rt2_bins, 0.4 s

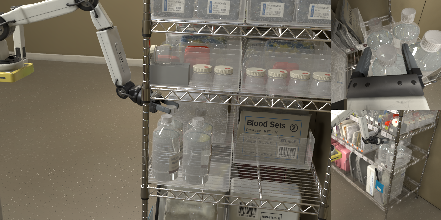R 706 49 223, 94 -26 -21, -26 -96 0, 58. Camera 906 -1350 708, -15 93 -33, 99 16 3

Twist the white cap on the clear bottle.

0 128 128 128 129 127 208 36
